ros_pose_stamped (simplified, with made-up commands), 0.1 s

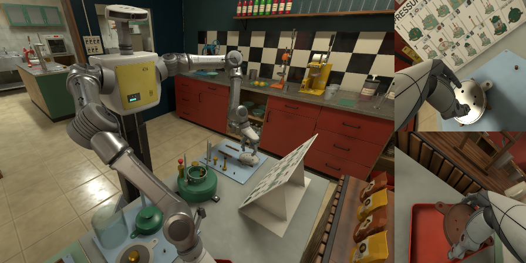R 840 -304 67, -7 0 -100, 100 -2 -7, 104, tips 10 -2 135, 32 116 130, 3 121 128, -25 116 126. L 603 354 72, -6 -1 -100, -100 1 6, 26, tips 14 -22 134, 16 -80 135, 6 -47 80, -11 -44 71. Base. Camera 980 -506 700, -59 65 -48, 74 67 0
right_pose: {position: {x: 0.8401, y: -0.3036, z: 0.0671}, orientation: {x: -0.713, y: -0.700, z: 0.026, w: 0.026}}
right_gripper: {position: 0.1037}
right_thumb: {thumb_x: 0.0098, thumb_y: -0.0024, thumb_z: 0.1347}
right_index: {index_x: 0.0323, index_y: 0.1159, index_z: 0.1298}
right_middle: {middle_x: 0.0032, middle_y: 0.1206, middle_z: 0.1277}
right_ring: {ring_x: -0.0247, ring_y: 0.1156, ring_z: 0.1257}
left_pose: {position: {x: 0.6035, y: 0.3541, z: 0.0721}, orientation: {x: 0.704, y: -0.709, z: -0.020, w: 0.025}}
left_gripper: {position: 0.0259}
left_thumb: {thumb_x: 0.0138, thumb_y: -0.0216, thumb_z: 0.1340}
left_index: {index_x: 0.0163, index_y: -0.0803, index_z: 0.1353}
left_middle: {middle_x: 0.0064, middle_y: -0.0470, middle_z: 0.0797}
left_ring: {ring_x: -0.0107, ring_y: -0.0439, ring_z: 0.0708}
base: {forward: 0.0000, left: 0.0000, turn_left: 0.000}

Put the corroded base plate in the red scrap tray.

right_pose: {position: {x: 0.8403, y: -0.3040, z: 0.0585}, orientation: {x: -0.713, y: -0.700, z: 0.026, w: 0.025}}
right_gripper: {position: 0.0899}
right_thumb: {thumb_x: 0.0116, thumb_y: 0.0109, thumb_z: 0.1370}
right_index: {index_x: 0.0316, index_y: 0.1120, index_z: 0.1309}
right_middle: {middle_x: 0.0024, middle_y: 0.1160, middle_z: 0.1288}
right_ring: {ring_x: -0.0229, ring_y: 0.1121, ring_z: 0.1267}
left_pose: {position: {x: 0.6037, y: 0.3546, z: 0.0621}, orientation: {x: 0.704, y: -0.709, z: -0.019, w: 0.025}}
left_gripper: {position: 0.0260}
left_thumb: {thumb_x: 0.0143, thumb_y: -0.0216, thumb_z: 0.1340}
left_index: {index_x: 0.0162, index_y: -0.0804, index_z: 0.1353}
left_middle: {middle_x: 0.0062, middle_y: -0.0474, middle_z: 0.0799}
left_ring: {ring_x: -0.0107, ring_y: -0.0437, ring_z: 0.0702}
